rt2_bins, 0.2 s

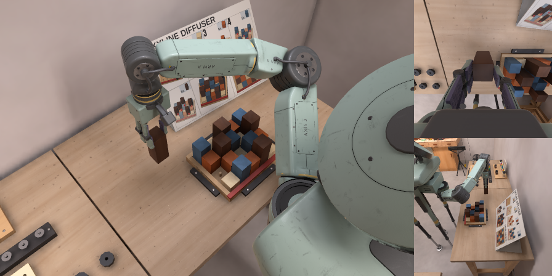R 613 113 1071, 1 1 -100, 8 -100 -1, 39. Base. Camera 134 318 1749, 46 -36 -81, -62 -79 0

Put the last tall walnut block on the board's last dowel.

0 104 102 138 128 128 128 192 128 128 128
